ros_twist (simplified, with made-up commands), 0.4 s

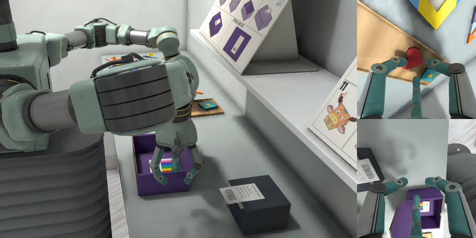R 386 -220 879, 0 0 -100, -76 65 0, 44, tips 0 -30 147, 26 15 147, -26 15 147. L 553 380 809, 28 0 -96, 36 93 11, 48, tips 0 32 147, 27 -16 146, -28 -16 146. Base. Camera 225 -938 1386, 20 87 -44, 97 -22 1

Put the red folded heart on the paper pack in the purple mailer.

right_twist: {linear: {x: 0.000, y: 0.000, z: 0.000}, angular: {x: 0.00, y: 0.00, z: 0.00}}
right_gripper: {position: 0.044}
right_thumb: {thumb_x: 0.000, thumb_y: 0.000, thumb_z: 0.000}
right_index: {index_x: 0.000, index_y: 0.000, index_z: 0.000}
right_middle: {middle_x: 0.000, middle_y: 0.000, middle_z: 0.000}
left_twist: {linear: {x: 0.002, y: -0.001, z: -0.044}, angular: {x: -0.01, y: 0.27, z: -0.01}}
left_gripper: {position: 0.049}
left_thumb: {thumb_x: 0.000, thumb_y: 0.000, thumb_z: 0.000}
left_index: {index_x: 0.000, index_y: 0.000, index_z: 0.000}
left_middle: {middle_x: 0.000, middle_y: 0.000, middle_z: 0.000}
cmd_vel: {linear: {x: 0.000, y: 0.000}, angular: {z: 0.000}}
